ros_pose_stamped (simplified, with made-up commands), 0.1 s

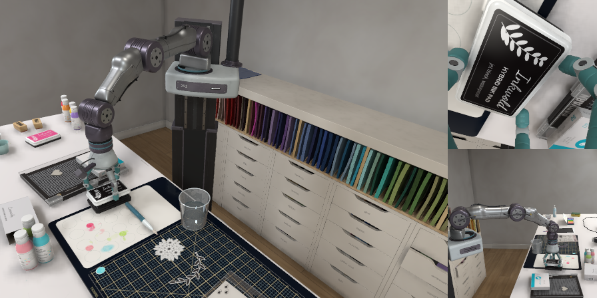R 516 -196 47, -1 0 -100, -73 -68 0, 82, tips 0 -57 123, 37 21 123, -37 22 123. Camera 1231 112 597, -87 2 -49, -2 100 8
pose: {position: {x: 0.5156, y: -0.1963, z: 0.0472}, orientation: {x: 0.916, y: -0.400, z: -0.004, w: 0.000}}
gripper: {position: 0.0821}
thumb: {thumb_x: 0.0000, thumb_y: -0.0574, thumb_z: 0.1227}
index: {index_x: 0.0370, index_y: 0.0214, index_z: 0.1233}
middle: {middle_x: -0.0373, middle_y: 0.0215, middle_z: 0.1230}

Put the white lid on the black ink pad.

pose: {position: {x: 0.5148, y: -0.1974, z: 0.0328}, orientation: {x: 0.915, y: -0.405, z: -0.004, w: 0.001}}
gripper: {position: 0.0671}
thumb: {thumb_x: -0.0010, thumb_y: -0.0405, thumb_z: 0.1237}
index: {index_x: 0.0360, index_y: 0.0139, index_z: 0.1223}
middle: {middle_x: -0.0303, middle_y: 0.0090, middle_z: 0.1220}
